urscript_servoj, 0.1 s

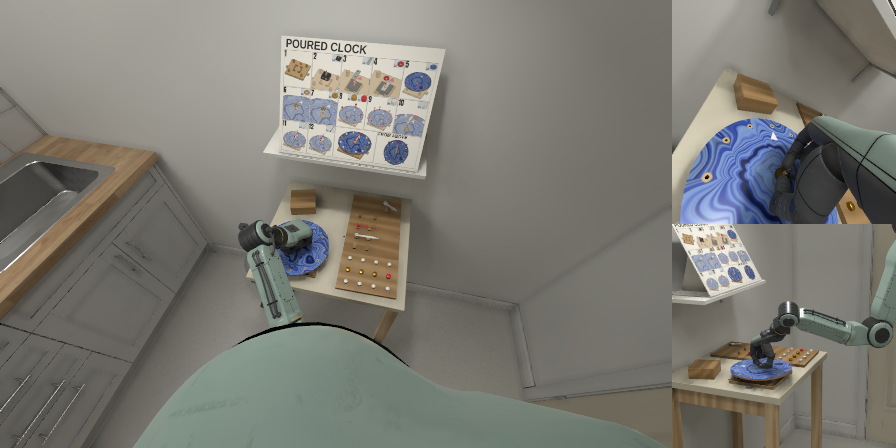R joints -8 12 100 -36 -92 58, 616 -40 42, 4 -4 -100, 53 -84 5, 5, tips 23 38 128, 24 71 131, 8 55 76, -13 52 68. Torso joints 710. Base. Head -17 53. Camera 101 -22 822, 58 -18 -80, -30 -96 0
servoj([-0.1369, 0.2049, 1.7461, -0.6199, -1.6022, 1.0142])
rq_move(243)
set_thumb([0.023, 0.038, 0.128])
set_index([0.024, 0.071, 0.131])
set_middle([0.008, 0.055, 0.076])
set_ring([-0.013, 0.052, 0.068])
set_torso([0.710])
set_base([0.000, 0.000, 0.0000])
set_head([-0.2995, 0.9201])

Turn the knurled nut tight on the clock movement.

servoj([-0.1772, 0.3139, 1.5894, -0.7170, -1.8030, 1.3261])
rq_move(255)
set_thumb([0.023, 0.044, 0.126])
set_index([0.025, 0.065, 0.128])
set_middle([0.008, 0.054, 0.076])
set_base([0.000, 0.000, -0.0002])
set_head([-0.2984, 0.9200])
